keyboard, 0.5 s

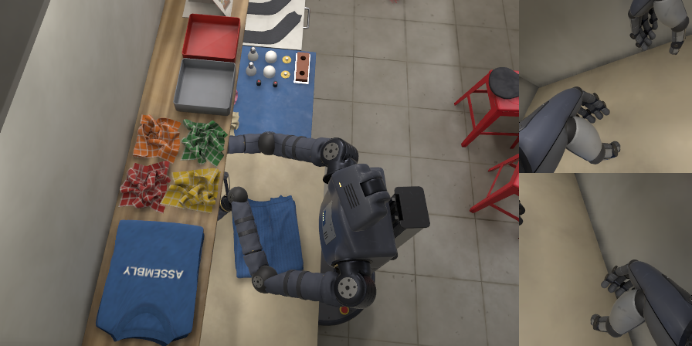R -313 1690 665, 0 100 0, -74 0 -67, 47, tips 15 16 124, 21 78 125, 4 78 125, -13 78 121, -28 80 109. L -167 1691 543, -3 100 8, 94 0 34, 47, tips 15 -16 124, 21 -77 125, 4 -78 125, -13 -78 122, -27 -80 109. Base. Camera 1784, 1 92 39, 100 -1 0

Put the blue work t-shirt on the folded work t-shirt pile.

R> a1 s1 L> q1 B 0 0 8.8
